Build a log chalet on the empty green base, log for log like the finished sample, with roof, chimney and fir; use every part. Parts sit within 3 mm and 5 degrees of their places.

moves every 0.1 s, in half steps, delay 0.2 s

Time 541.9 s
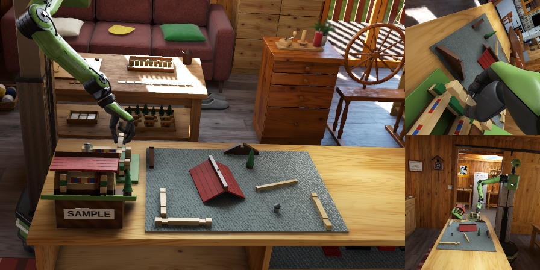C529 R444729643497592461599508510014t515532625i524562625m507561625r490543556e372628649

R515508505497498494500
R514520504499500493500
R507532502500500492500
R501532501502500493500
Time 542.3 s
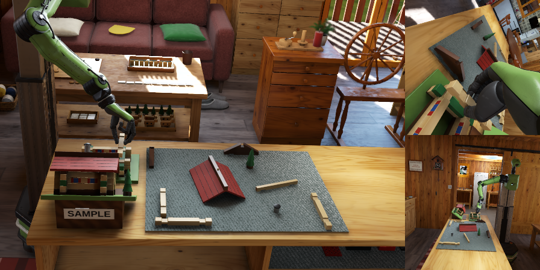C529 R445730643500592460599505511014t516532625i524562625m507561625r490543556e370631650

R501524501
R501512501500500497500
hold
hold
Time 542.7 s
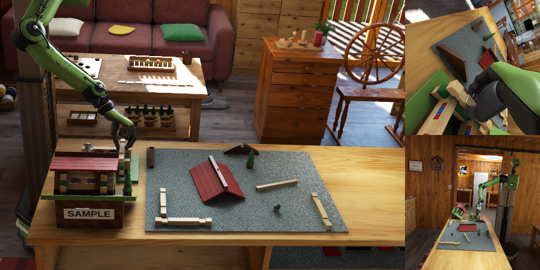C529 R445736644503592461599501511014t516532625i524562625m507561625r490543556e365641655

R500500500
hold
hold
R503500500497502500500
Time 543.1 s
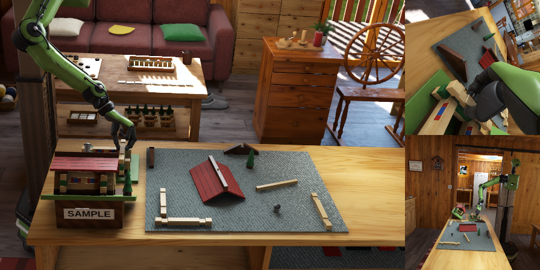C529 R446736644504592461599501511014t516532625i524562625m507561625r490543556e365642656

R503504500
R501508501
R500510500
R500510500
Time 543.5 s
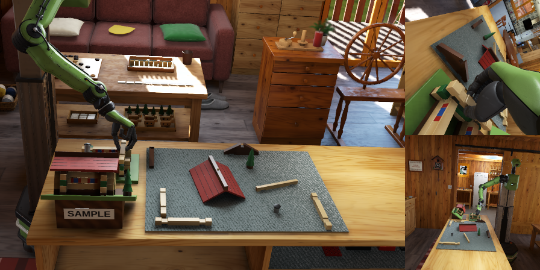C529 R446737644503592460600501510014t516532625i524562625m507561625r490543556e365644656

R499508499500498500500
R499508499
hold
R500502500500500500500
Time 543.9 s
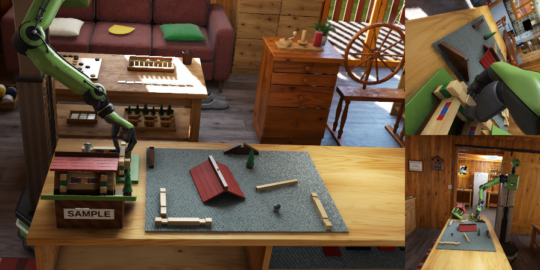C529 R446739643504591460599500511014t516532625i524562625m507561625r490543556e364646658

Rt501510497m499494498
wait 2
R501500499
R502500496t500507498i499498500m500496498
Rt500502499i500499500m500499499
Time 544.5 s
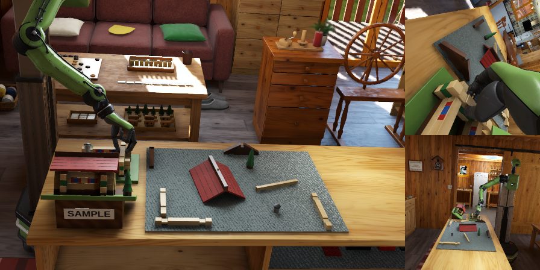C529 R446739643504591460599500511014t515533625i524562625m506561625r490543556e364647658

Rt500499500i500501500m500501500
Rt500498500i500502500m500502500
Rt500497500i500504500m500503500
Rm500503500
Rt500497500i500501500r500499502
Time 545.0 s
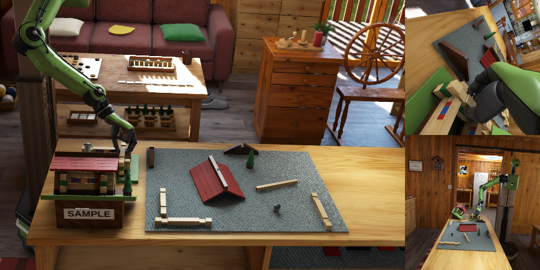C529 R446739643504591460599500511018t515531625i524564625m506563625r490543556e364647658

Rr500499505
R501496501t500497500i500501500m500503500r500499505
R501480501i500502500r500499505
R503464497500500503500t500499500m500502500r500499505
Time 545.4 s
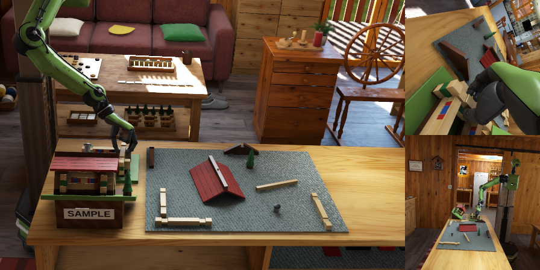C529 R446739643504591460599500511023t515528625i524565625m506565625r490542559e364647658

R509452483496504504500r500499505
R519448464490510504500
R537444437485522498500
R548440413482534489500
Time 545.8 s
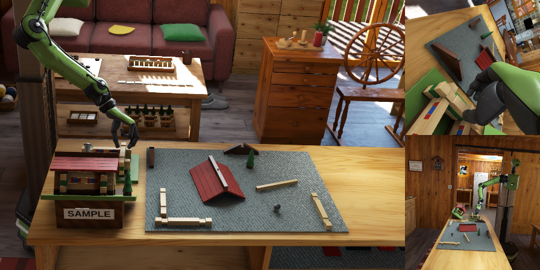C529 R447731640501591458600502509026t515526625i524567625m506568625r490540565e367639653

R552434399482542484500
R549430396483544481500
R545424395484548477500
R538420396484550474500
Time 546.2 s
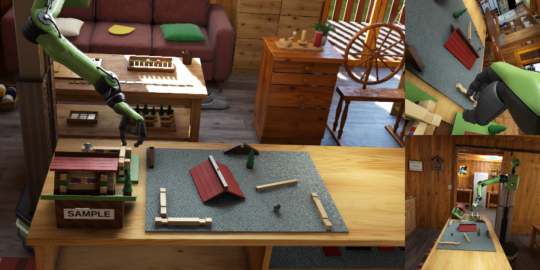C529 R456718622496585448598494484026t515526625i524567625m506568625r490540566e376632650

R531414397484552471500
R521408398487556468500
R509406400488558465500
R498406405489558464500
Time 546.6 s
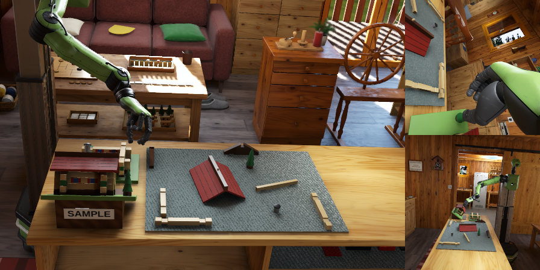C529 R463702600492581442583473451026t515526625i524567625m506568625r490540566e382632650

R484412414490558466500
R474416424492558464500
R465426435493556466500
R459432443495556467500
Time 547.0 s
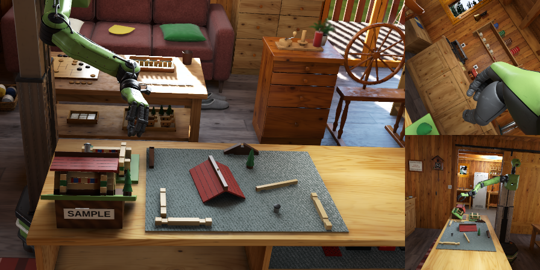C529 R463686582487580441552455428026t515526625i524567625m506568625r490540566e389633650

R451442452496554466500
R448450461497554467500
R445458469499554469500
R444466477502554469500
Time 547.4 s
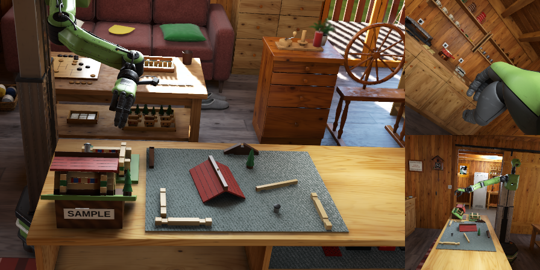C529 R453671569484582445501444417026t515526625i524567625m506568625r490540566e395632651

R443474487502554469500
R442480496503556470500
R443486503504556472500
R446492512506554473500
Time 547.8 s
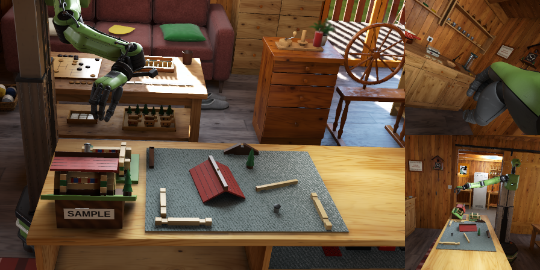C529 R442664565483587453456451425026t515526625i524567625m506568625r490540566e401630651

R448498520507554475500
R453504529511556476500
R459508538512556478500
R464510544514554479500
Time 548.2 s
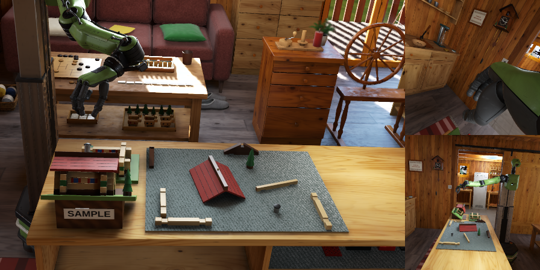C529 R431663567484592464422466448026t515526625i524567625m506568625r490540566e406628652

R474510543513546485500
R481508539512536489500
R487508536512530492500
R490506533512526492500
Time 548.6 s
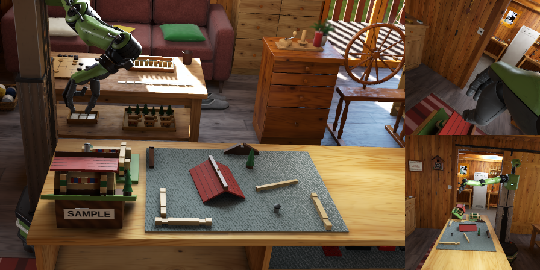C529 R425665575487596477405481474026t515526625i524567625m506568625r490540566e412624653

R493504522507518496500
R498500510
hold
hold
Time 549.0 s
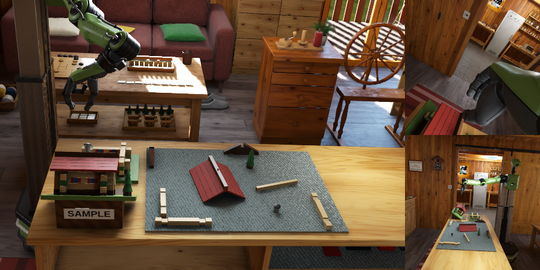C529 R423667582488598486401487492026t515526625i524567625m506568625r490540566e414622654

B501500500
B507500500
R500500500 B518500500
B531500500
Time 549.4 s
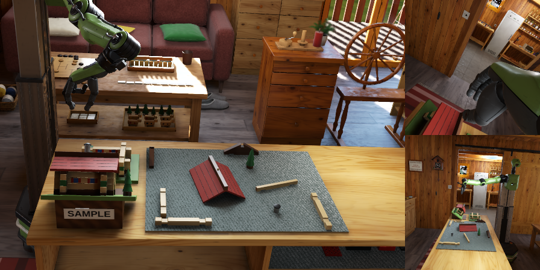C529 R423667582488598486401487492026t515526625i524567625m506568625r490540566e414622654

B543500501
B553500501
R507500502500500500500 B560500501
B565500501
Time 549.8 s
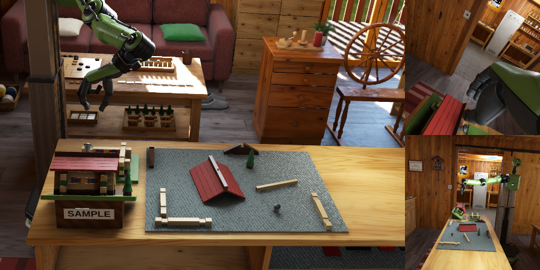C529 R437667583488598486401487492026t515526625i524567625m506568625r490540566e426622655

R500500500 B566500501
B564500501
B560500501
B553500501
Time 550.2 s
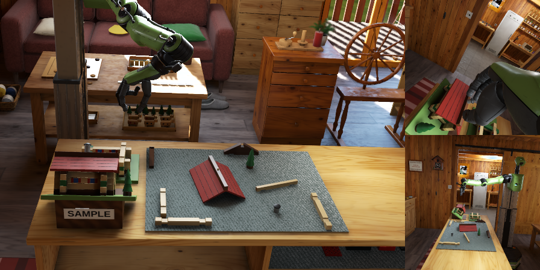C529 R461667586488598487401487491026t515526625i524567625m506568625r490540566e452622657

B543500501
B531500500
B519500500
hold
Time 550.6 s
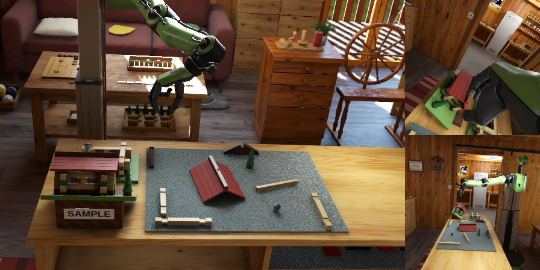C529 R487667588488598486401487491026t515526625i524567625m506568625r490540566e475622659

hold
hold
hold
hold
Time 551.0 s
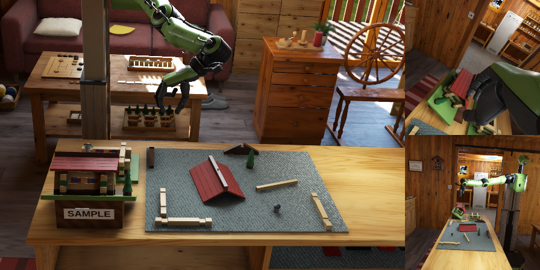C529 R489667588488598486401487491026t515526625i524567625m506568625r490540566e480622660

hold
hold
hold
R494504500
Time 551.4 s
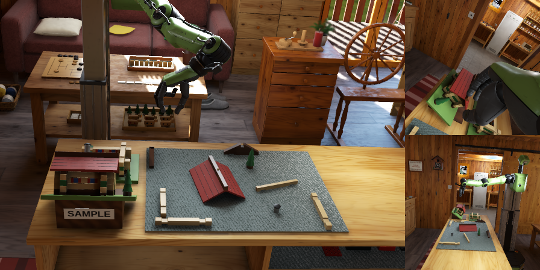C529 R489667588488598486401487491026t515526625i524567625m506568625r490540566e480622660

R493512498
R493516498501500501500
R494514500
R497508500
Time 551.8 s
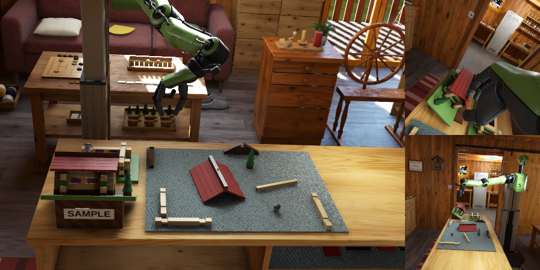C529 R488668588488598487401487491026t515526625i524567625m506568625r490540566e480622660

hold
hold
R501500501
R501504501
R500512500e500512500
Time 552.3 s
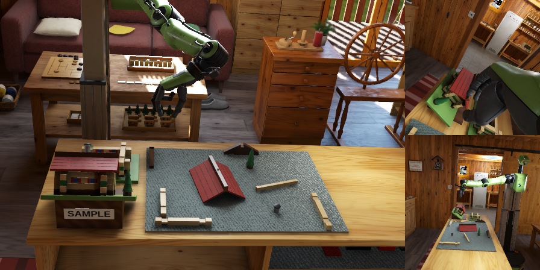C529 R487670588488598487401487491026t515526625i524567625m506568625r490540566e480622660

R500522500e500522500
R500530500e500532500
R500536500e500536500
R500544500e500542500
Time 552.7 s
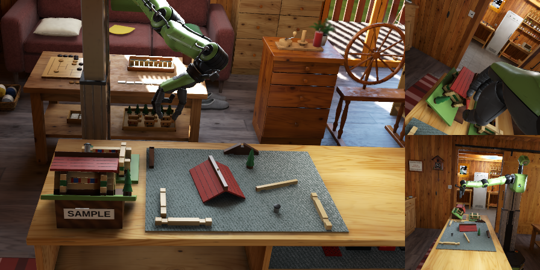C529 R488673588488598487401487491026t515526625i524567625m506568625r490540566e480625660

R500552500e501544501
R500550500e501544501
R500542500e500542500
R500542500e500542500
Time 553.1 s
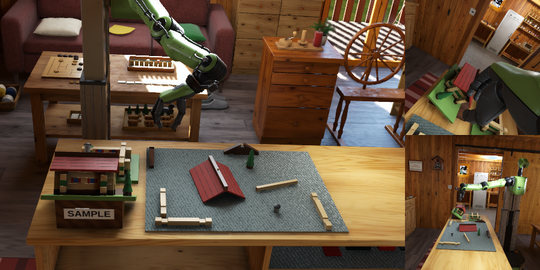C529 R487682588488598487401487491026t515526625i524567625m506568625r490540566e480633660

R500540500e500542500
R500542500e500542500
R500542500e500542500
R500542500e500542500
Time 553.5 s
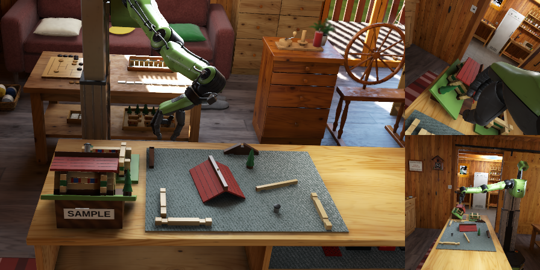C529 R487691588488598487401487491026t515526625i524567625m506568625r490540566e481642660

R500542500e500542500
R500540500e500542500
R500542500e500542500
R500542500e500542500
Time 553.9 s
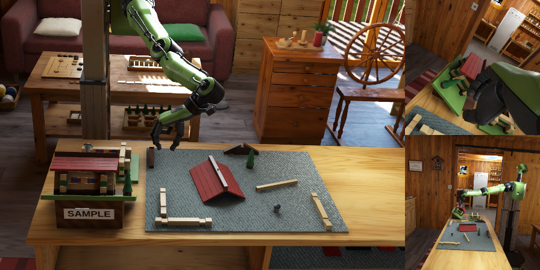C529 R487700588488598487401487491026t515526625i524567625m506568625r490540566e481651660

R500540500e500542500
R501542501e500542500
R500542500e500542500
R500544500e500542500
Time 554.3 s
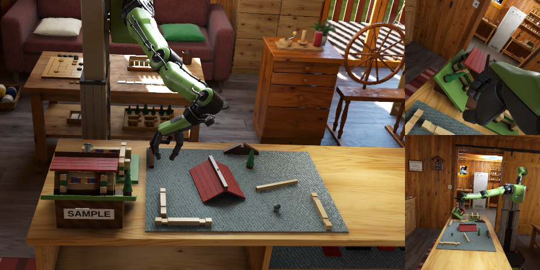C529 R487709588488598487401487491026t515526625i524567625m506568625r490540566e480660660

R500540500e500542500
R500540500e500542500
R500540500e500542500
R500540500e500542500
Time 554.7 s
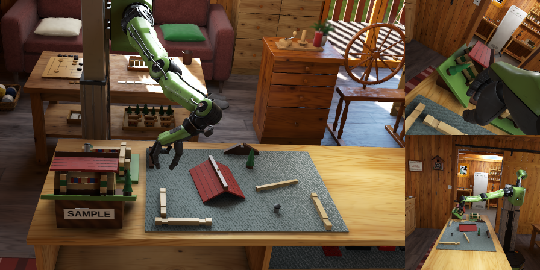C529 R487718588488598487401487491026t515526625i524567625m506568625r490540566e481669660

R500542500e500542500
R500544500e500542500
R501542501e500542500
R501542501e500542500
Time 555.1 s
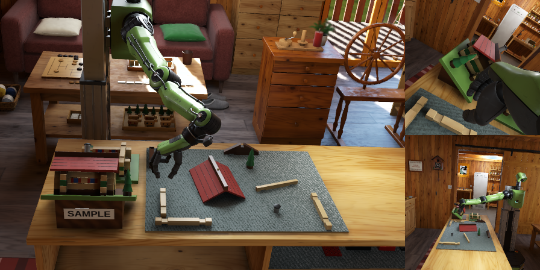C529 R487727588488598487401487491026t515526625i524567625m506568625r490540566e480678660

R500540500e500540500
R500540500e500540500
R500534500e499538499
R500524500e497534497
